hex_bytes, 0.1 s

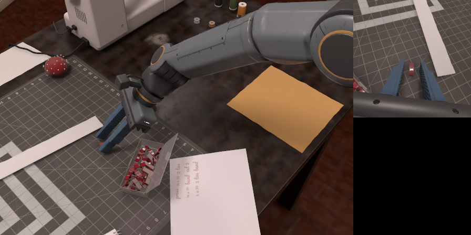R -179 761 557, -63 75 -20, -30 0 95, 34. Camera 1682, 0 77 64, 100 0 0

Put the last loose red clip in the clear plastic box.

800800800800800800F00
